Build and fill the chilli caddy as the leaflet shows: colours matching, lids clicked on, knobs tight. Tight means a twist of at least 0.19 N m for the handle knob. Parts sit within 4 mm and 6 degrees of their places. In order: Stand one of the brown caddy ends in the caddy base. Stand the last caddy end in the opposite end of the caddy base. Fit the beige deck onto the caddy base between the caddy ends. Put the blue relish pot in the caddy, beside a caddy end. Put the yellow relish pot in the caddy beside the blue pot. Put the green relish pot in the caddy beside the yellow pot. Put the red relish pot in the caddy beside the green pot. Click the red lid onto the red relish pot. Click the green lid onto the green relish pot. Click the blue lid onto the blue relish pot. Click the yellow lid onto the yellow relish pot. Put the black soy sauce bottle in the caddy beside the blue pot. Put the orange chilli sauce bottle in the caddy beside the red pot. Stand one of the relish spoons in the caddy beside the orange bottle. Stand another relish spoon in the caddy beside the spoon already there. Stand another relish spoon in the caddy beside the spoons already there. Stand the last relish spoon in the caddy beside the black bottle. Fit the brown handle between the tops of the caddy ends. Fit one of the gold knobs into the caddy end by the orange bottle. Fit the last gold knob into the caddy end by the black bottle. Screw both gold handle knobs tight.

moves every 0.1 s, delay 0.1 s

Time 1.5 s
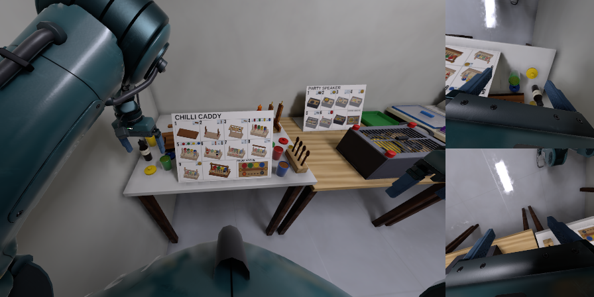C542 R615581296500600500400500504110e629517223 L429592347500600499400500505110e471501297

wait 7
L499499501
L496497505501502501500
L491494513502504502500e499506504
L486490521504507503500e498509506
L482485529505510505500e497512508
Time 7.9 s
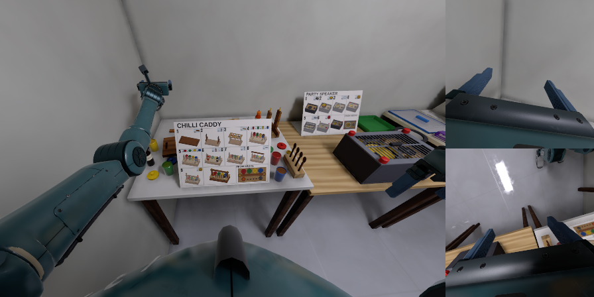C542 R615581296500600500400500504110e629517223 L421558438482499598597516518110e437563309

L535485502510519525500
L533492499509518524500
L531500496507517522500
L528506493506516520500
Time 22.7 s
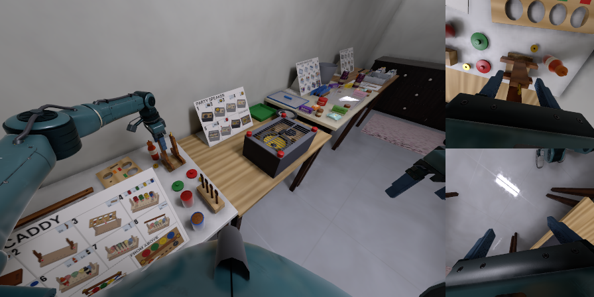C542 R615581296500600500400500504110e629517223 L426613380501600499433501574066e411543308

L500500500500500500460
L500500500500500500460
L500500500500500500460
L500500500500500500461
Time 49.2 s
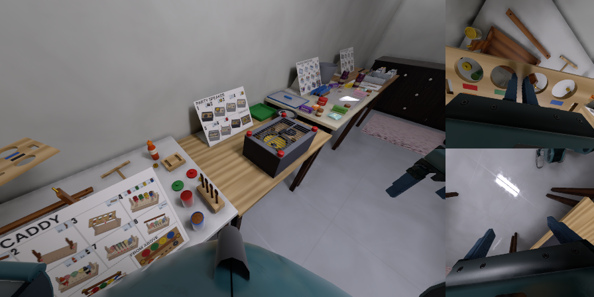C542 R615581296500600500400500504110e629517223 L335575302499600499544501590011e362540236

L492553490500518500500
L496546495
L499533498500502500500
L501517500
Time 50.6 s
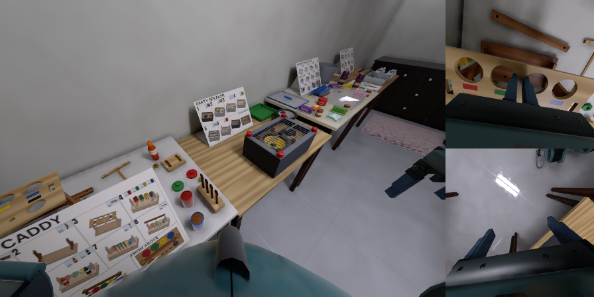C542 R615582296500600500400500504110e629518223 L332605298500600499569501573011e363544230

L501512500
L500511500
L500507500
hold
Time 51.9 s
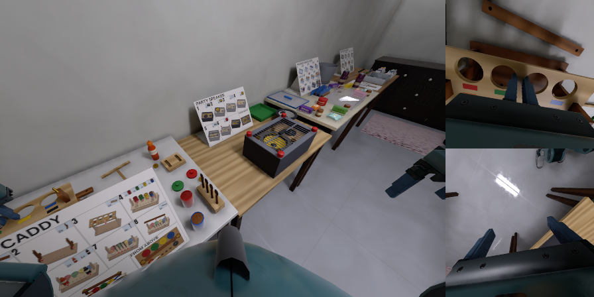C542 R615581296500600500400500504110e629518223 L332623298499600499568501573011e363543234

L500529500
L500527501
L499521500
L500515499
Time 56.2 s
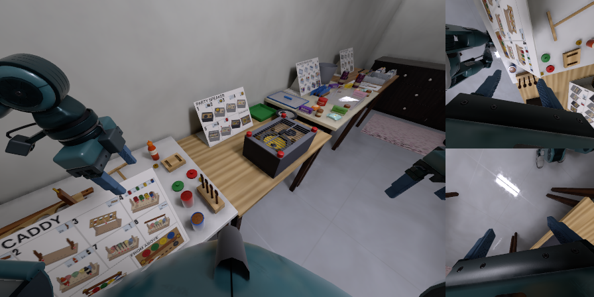C542 R615582296500600500400500504110e629518223 L448570303512599505482497598075e372525271

L565517502498486496500
L559527502498487496500e542494549
L545543501499490497500e533506538
L529556500499494497500e525520527
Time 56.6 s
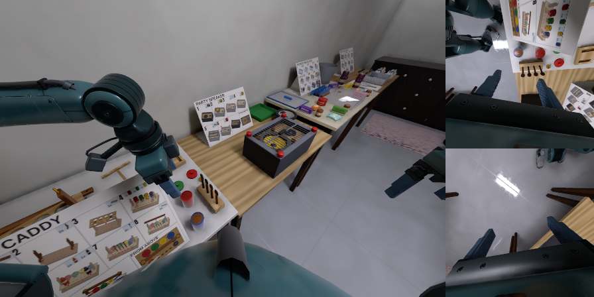C542 R615582296500600500400500504110e629518223 L471581304515599506464499593075e388523292

L514564499499497498500e515529518
L505567499
L502566499
L501563498
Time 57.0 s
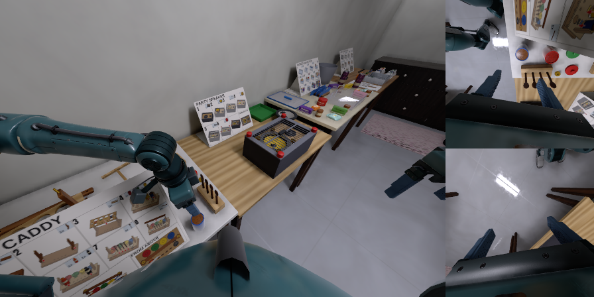C542 R615582296500600500400500504110e629518223 L475605304516598506462501592075e393533297

L500552498
L500538498e506518503
L500520499e504508502
hold
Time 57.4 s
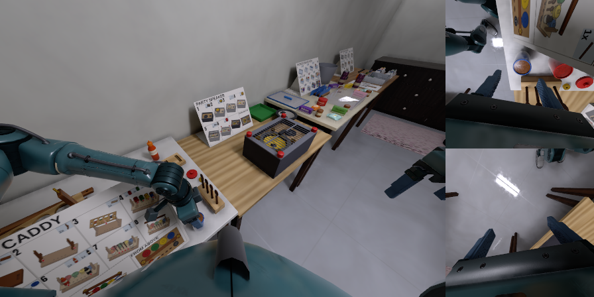C542 R615582296500600500400500504110e629518223 L475624303517598506462501592075e395545299

hold
hold
hold
L500509502
L499517503500501501500
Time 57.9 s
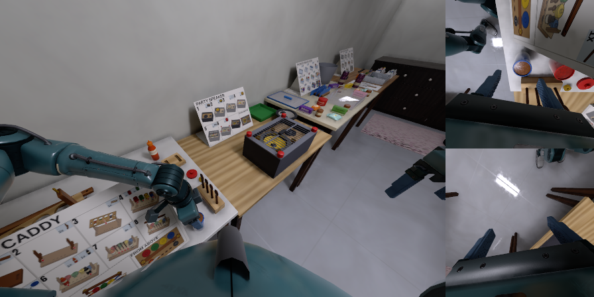C542 R615582296500600500400500504110e629518223 L475626304517598506462501592075e395546299

L499521502
L499521502
L500519501
L500516500
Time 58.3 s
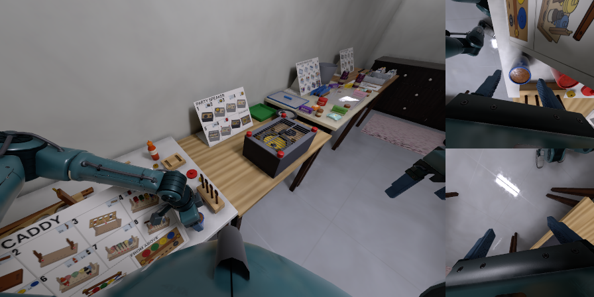C542 R615582296500600500400500504110e629518223 L475634304516599506462501593075e397550299

L500509500
hold
hold
L500500500500500500460
L500500500500500500460
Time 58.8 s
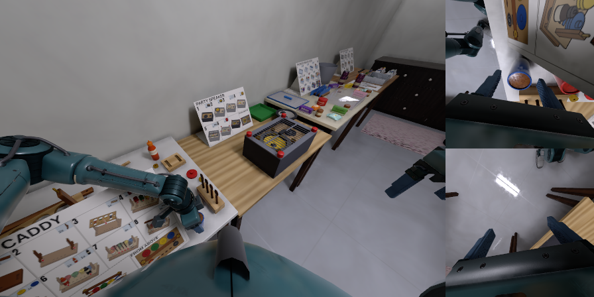C542 R615582296500600500400500504110e629518223 L475637304516599506462501593075e398552299

L500500500500500500460
L500500500500500500460
L500500500500500500460
L500500500500500500460
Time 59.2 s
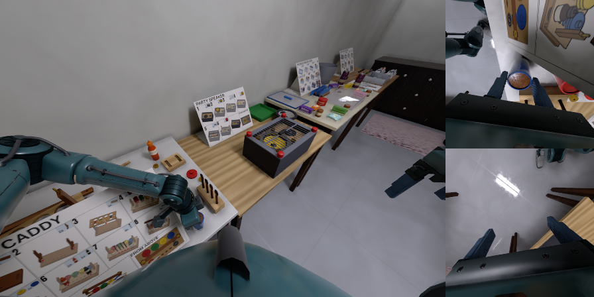C542 R615582296500600500400500504110e629518223 L475637304516599506462501593047e398552299

L500500500500500500490
L500500500500500500490
L500500500500500500490
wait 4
L500487500
L500472500
L500454501e493473499
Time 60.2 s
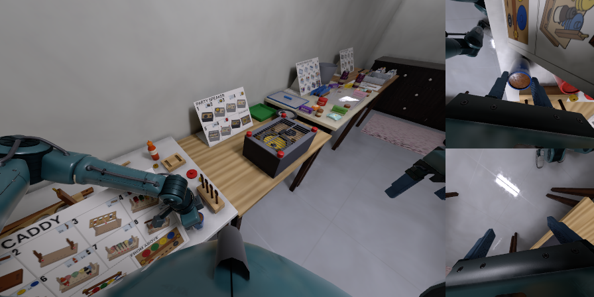C542 R615582296500600500400500504110e629518222 L475633304516599506462501593047e396549299

L500443502e491465498
L495439510500499500500
L489442520
L482450531
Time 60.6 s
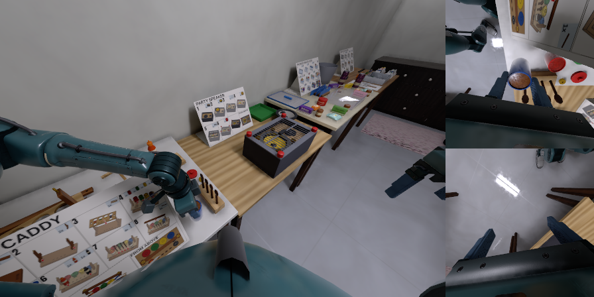C542 R615582296500600500400500504110e629518223 L474613306516599506462500592047e393538298

L475460540500499500500
L469469546
L464475547500498500500
L459481546e488494487
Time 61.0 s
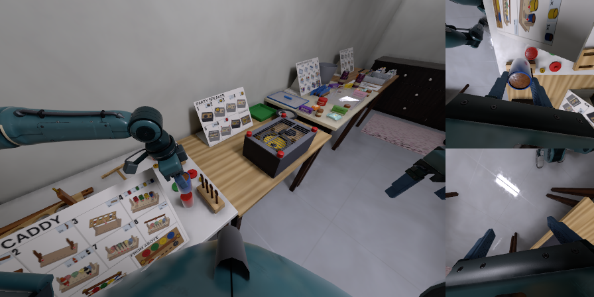C542 R615582296500600500400500504110e629518223 L462594324516599506461501592047e385530290

L454486542501498500500e489495487
L448488536501498500500
L443489527500498501500
L440489516500498501500
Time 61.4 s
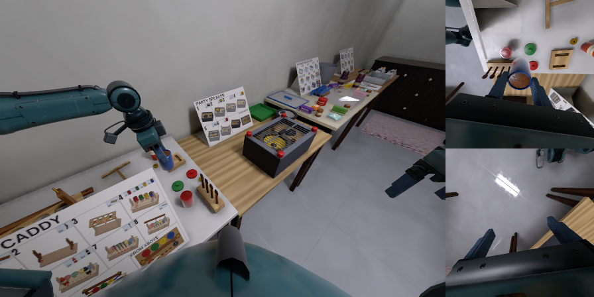C542 R615581296500600500400500504110e629518222 L445589340516598506459501591047e381529285

L439489505501497501500
L438489494501497500500e479501467
L439489486500498500500
L441489478500498500500
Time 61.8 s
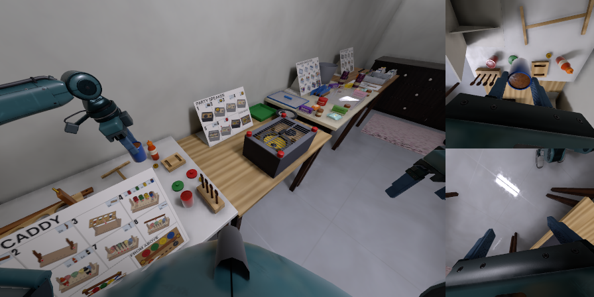C542 R616582296500600500400500504110e629518223 L416584342516598507455501589047e371531270

L443489474500498501500
L444490470500498501500
L445490469499498500500
L445491469499498500500
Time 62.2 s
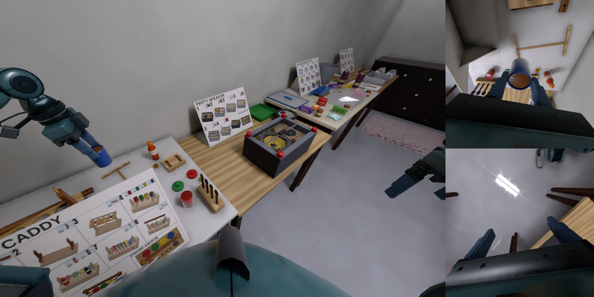C542 R615582296500600500400500504110e629518223 L395580333515599508453500588047e365534257

L444492470500498501500
L443497472500497501500
L442503476
L443515483500498500500
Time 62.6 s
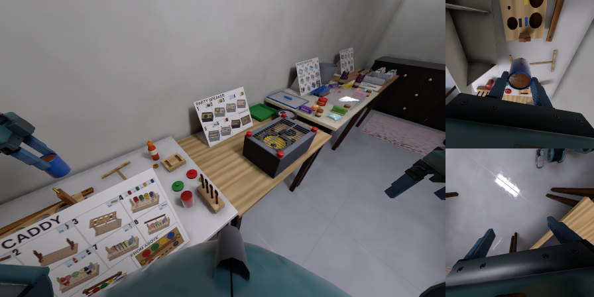C542 R615582296500600500400500504110e629518223 L368577319515599508449500586047e362538240

L449527490500498500500
L464543496499498501500
L479554499
L491561501
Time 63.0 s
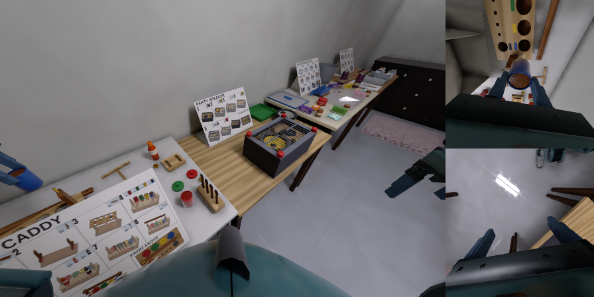C542 R615582296500600500400500504110e629518223 L350588315515598508448501585047e363539239

L498560501
L501549501
L501535501
L501518501
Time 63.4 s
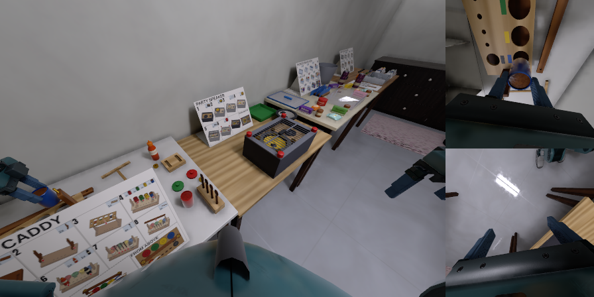C542 R615582296500600500400500504110e629518223 L348613315515599508447501585047e363539242

hold
hold
L500500500
hold
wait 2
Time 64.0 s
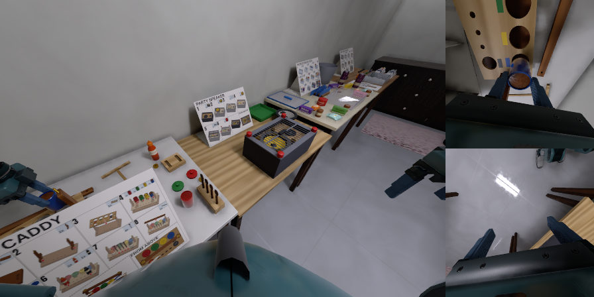C542 R615582296500600500400500504110e629518223 L348616315515599508447501585047e363539243

L501507500
L501514500
L501515499500501501500
L500513499
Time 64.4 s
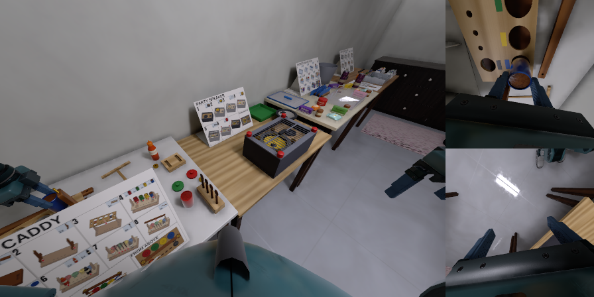C542 R615582296500600500400500504110e629518223 L348620315515599508447501585047e363540244

L500516500
L500521500
L500523500
L499521500
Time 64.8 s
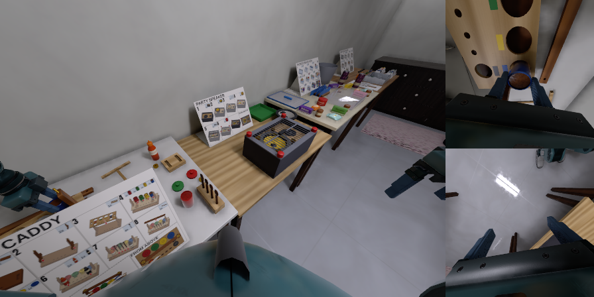C542 R615582296500600500400500504110e629518223 L348629315514599508448501585047e363541248

L500512500
hold
hold
hold
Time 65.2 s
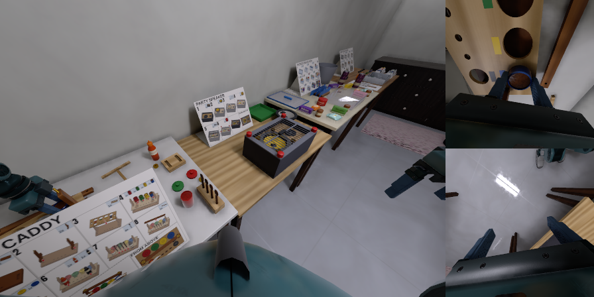C542 R615582296500600500400500504110e629518223 L348632315514599508448500585047e364541249

hold
L500502500500500500515
hold
hold
hold
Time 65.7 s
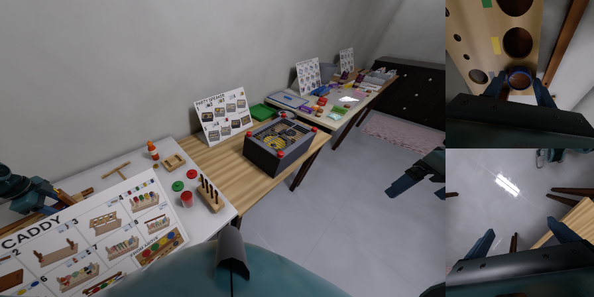C542 R615582296500600500400500504110e629518223 L348633315514599508448500585062e364542249

hold
hold
L500487499499492500500
L498474497497483499513
L494463492495473499500
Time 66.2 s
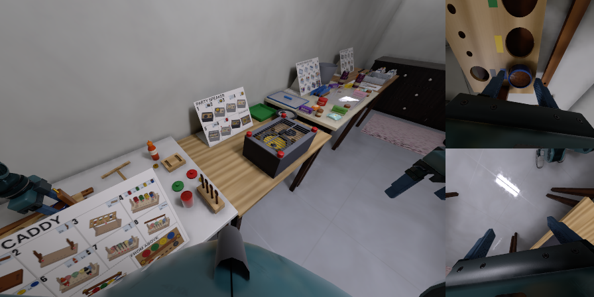C542 R615582296500600500400500504110e629518223 L348627315513599508438502579065e363541246

L491460487493465499500
L488461483493461499500
L486465480493461499500
L484470477493461500500
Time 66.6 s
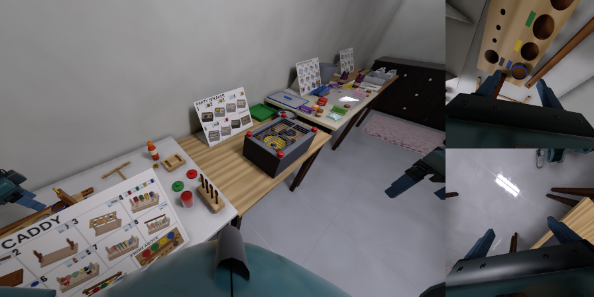C542 R615582296500600500400500504110e629518223 L343611308511599505407508536075e362539237

L483475476493460500500
L482479475493460501500e501501483
L482482474494461501500e501503484
L482485474494461502500e502502485
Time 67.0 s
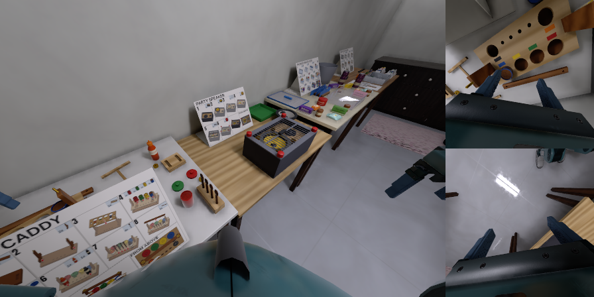C542 R615581296500600500400500504110e629518223 L335601298507600500403507478075e363538229

L481487473494460502500e503499486
L481488473495460503500e503499487
L482490473496460503500e502501487
L482493472496461503500
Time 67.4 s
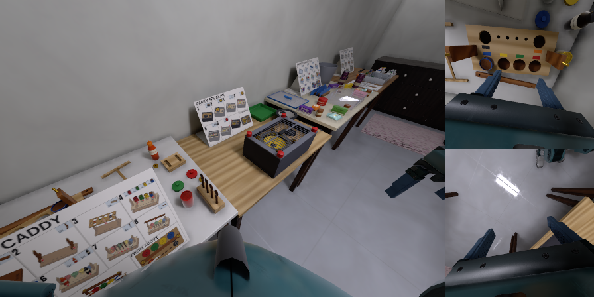C542 R615582296500600500400500504110e629518223 L327596286504600497431500427075e363539223

L481497471496461504500
L480501471496460504500
L481504471496460504500
L481507471497461505500
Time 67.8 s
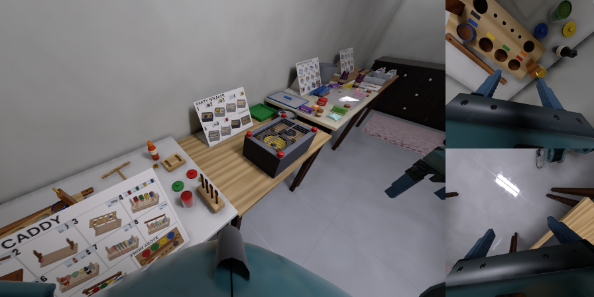C542 R615582296500600500400500504110e629518223 L319596274502600493483493402075e364538219

L481510471497461506500e502502491
Re501503500 L481514471497461506500e502504492
L482519472498461506500
L484525475498460507500
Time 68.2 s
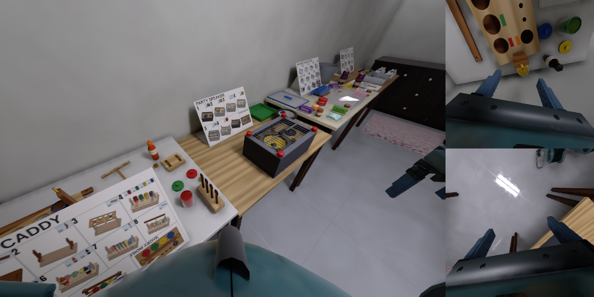C542 R616582296500600500400500504110e629519222 L311602262498599489540490409075e365539216

L486532478498461507500
L489539484499462508500
L492542489500463508500
L496538494500470506500
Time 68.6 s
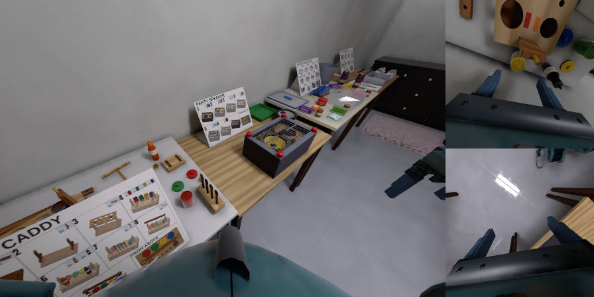C542 R615582296500600500400500504110e629519223 L306615255495599485579495439075e365540217

L498529497500479505500
L499516499500489503500
hold
hold
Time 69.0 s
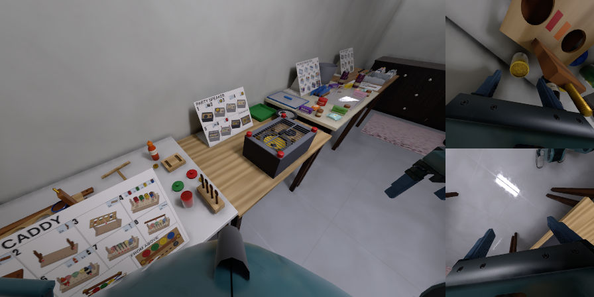C542 R615582296500600500400500504110e629519223 L305626254494598484593500462075e364542221

hold
hold
L499512498500501500500
L498524497
L497527498499501500500
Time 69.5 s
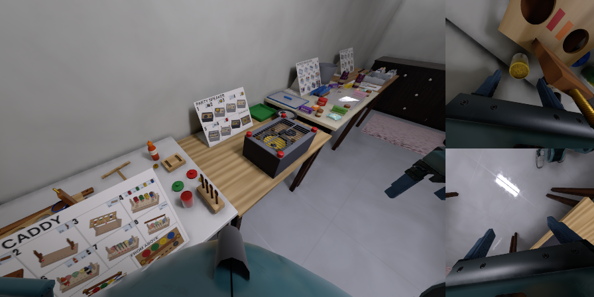C542 R615582296500600500400500504110e629519223 L305631253494598484592499462075e363542224

L498522500
L499513500
hold
hold
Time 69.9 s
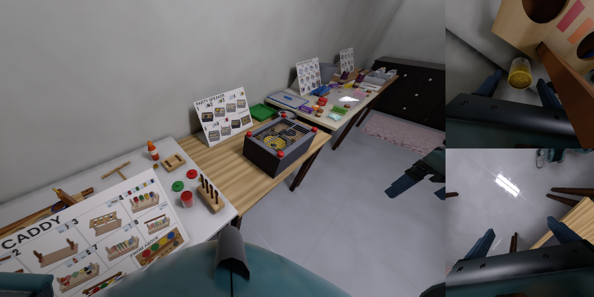C542 R615582296500600500400500504110e629519223 L305637253494598483592499461075e363543229

L500500500500500500460
L500500500500500500460
L500500500500500500460
L500500500500500500460
L500500500500500500460
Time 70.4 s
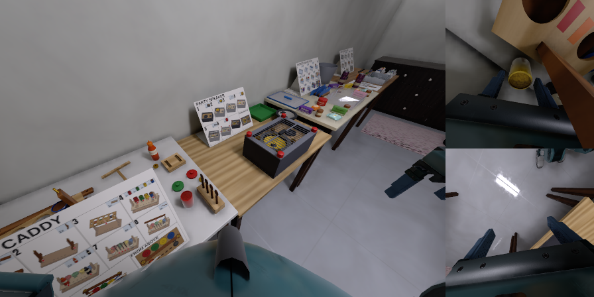C542 R615582296500600500400500504110e629519223 L305637253494598483592499461057e363543229

L500500500500500500460
L500500500500500500490
L500500500500500500490
L500500500500500500490
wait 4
L501486500
L501470501
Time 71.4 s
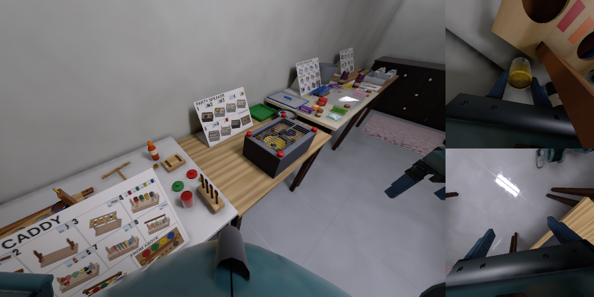C542 R615582296500600500400500504110e629519223 L305637253494598483592499461047e363543227

L499452501
L498441505
L495439517
L493445531
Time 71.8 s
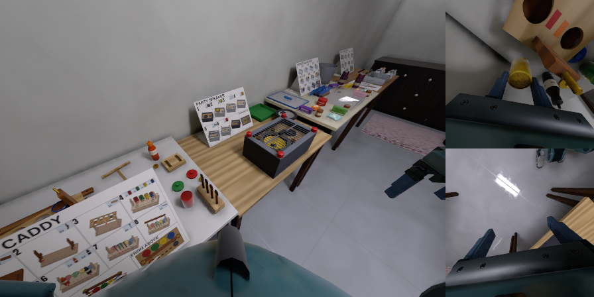C542 R615582296500600500400500504110e629519223 L304615255493598483592500461047e364539220

L498458547
L507471556
L520487560500502500500
L531499557500504500500
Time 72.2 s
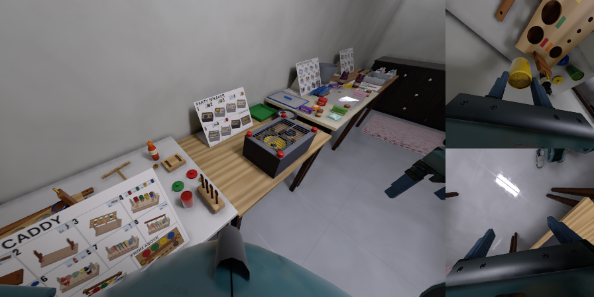C542 R615582296500600500400500504110e629519223 L305599274494598483592499461047e363538233

L540511551500505500500
L545520544501506500500
L547528537501505499500
L547531530500503499500
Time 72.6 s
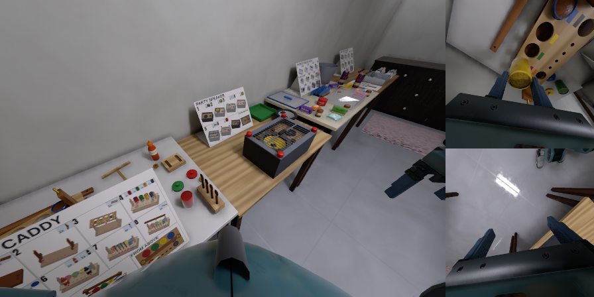C542 R615582296500600500400500504110e629519223 L322605295492598484589500454047e363538239

L539527521
L529519514
L515509506
L505502502
